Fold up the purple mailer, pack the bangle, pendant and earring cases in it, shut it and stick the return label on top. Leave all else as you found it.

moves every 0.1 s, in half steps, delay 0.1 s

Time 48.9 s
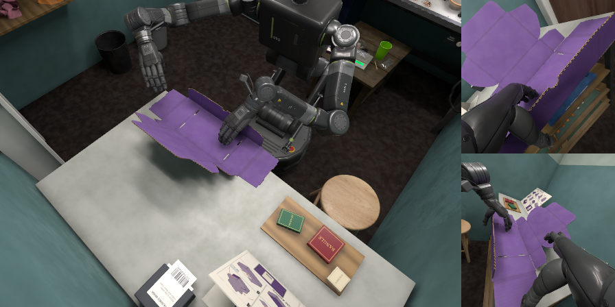C560 R441706447526594477519471406096t516464608i521630607m505630608r488631604l469623586e445705543 L507735408496600497584505554093t515504624i521399625m504394625r487398622l472399604e599722410

Rt496499498 Lt501500500m500498501
R501504498501508494500t499500499 Lm500499501
R501512498503522486500t499501500m499500501r500499501
R501518498503532481500 Lm500500502
R503518499503534479500e501508538 Lm500501502
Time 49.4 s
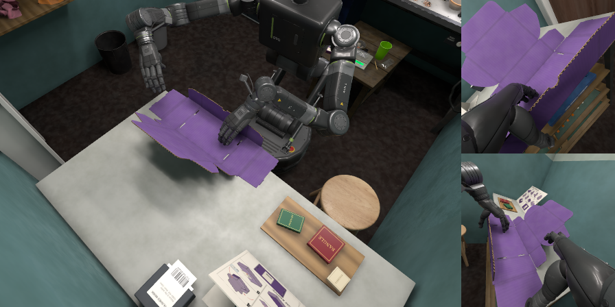C560 R441707447530592475506472404096t515464606i521630607m504630609r488630605l470623586e445707546 L507735408496600497584505554093t516505624i521399625m504395625r487398622l472399604e599722410

R503518499503534479500 Lt499499500
R504518497503534479500i500499501 Lm501502502
R504518497503534479500 Lm501503502
R503518499503534481500i500500501
R503518499503534481500 Lm501504502
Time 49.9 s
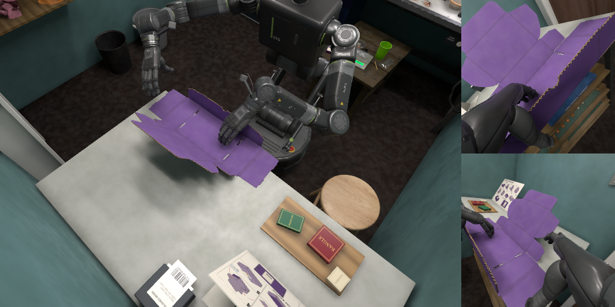C560 R442711447536588468476476406096t515464606i521629608m504630609r488630605l470623586e445708553 L507735408496600497584505554093t516504624i521399625m504395625r487398622l472399604e599722410

R504518500503534479500
R505518498503534479500 Lm500505502
R504518497503534479500t500500501i500499501m500499501l500501499
R504518497503534479500t500501501i500499500 Lm500506502
R504518497503536479500
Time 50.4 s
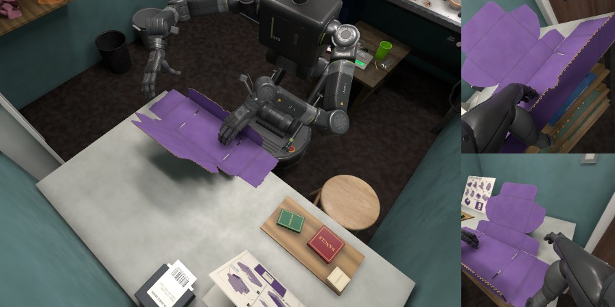C560 R443716447541581458444486418096t515465607i521629608m504629609r488630605l470624585e446709559 L506734408496600497584505554092t515504624i521399625m504395625r487398622l472399604e599722410

R506520496503536481500 Lm501507502
R508520497503534481500
R510522494503534481500 Lm501508502
R513526491504536484500
R524538478502538492500 Lm501509502
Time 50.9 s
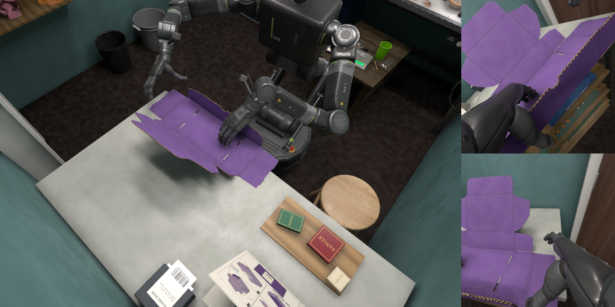C560 R445721446539576448421498438096t515465607i521628608m504629610r488630605l470624585e447711561 L506735407496600497584505554092t515504624i521399625m504396625r487398622l472399604e599722410

R535548466499538502500
R533540469497528505500e507530468
R518518482 Lm500510502
R503504495499504502500 Lm500510502
R501500498t501500500
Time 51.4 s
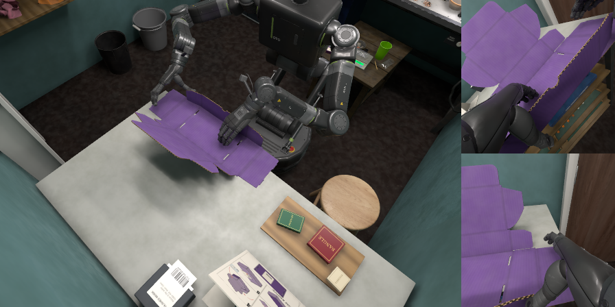C560 R449728441527576441411496455096t515465607i521628608m504629610r488630605l470624585e448716555 L506735407496600497584505554092t515504624i521399625m504397625r487398622l472399604e599722410

R501500498
R495500488r500499501 Lm501511502
R477500462504504500500t500500501i500499501
R465502431511506501500t500501501
R473506411522502500500
R493508410527492500500t500501500i500497502m500497502r500497503l501498503 L505528503m500512502
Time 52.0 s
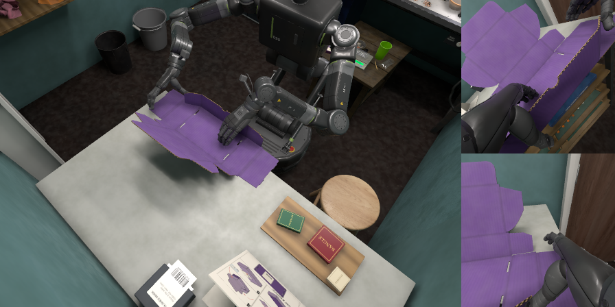C560 R445729432526578444410498456096t515464607i521628609m504629610r488629606l470624585e448717542 L506735407496600497584505554092t515504624i521399625m504397625r487398622l472399604e599722410

R513504428519482498500t501504503i500499501m500498501
R521498453507478499500t501511508i500495503m500496502r500495504l501496505
R520494481500484500500t502521513i500490505m500494502r500496503 Lm500512503
R517492497496494503500t502523512i500488506m500493503r500497503l501497503
R513492506496502504500t502529511i500486506m500492503r500497502l501498502
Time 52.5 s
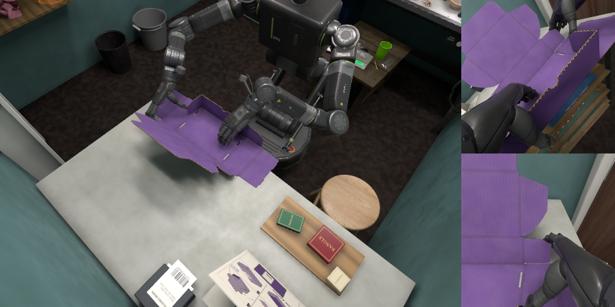C560 R448729420533584456417504445096t514478617i521619613m504623612r488624611l471620590e450715530 L506734407496600497584505553091t515504624i521399625m504397625r487398622l472399604e599722410

R512492508497504505500t502527508i500487505m500493503 Lt501500500
R512494508498506504500t502522505 Lm501512502
R512494508498506504500t501518501i500489504m500494503r500497503l500497503e496496509 Lm501513502
R511494510498506504500t501514499i500490504m500493503r500495504l500495504
R509494509t501512498i500490504m500493504r500494504l500494505
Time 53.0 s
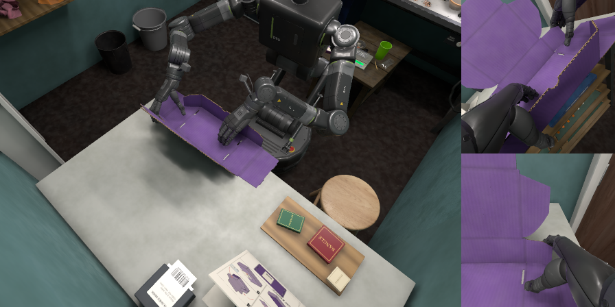C560 R450728422528584453414499448078t517515626i521604620m504613617r488620614l472616593e449714532 L506734407496600497584505554092t516505624i521399625m504398625r487398622l472399604e599722410

Rt500509498i500490504m500493504r500493504l500494505
R504500500500500500500t498462495i500507501m500501504r500494504l500495504 Lm500513502
Ri501511500
Ri501514498m500504502 Lt499499500
R500498500t500489497i501509497
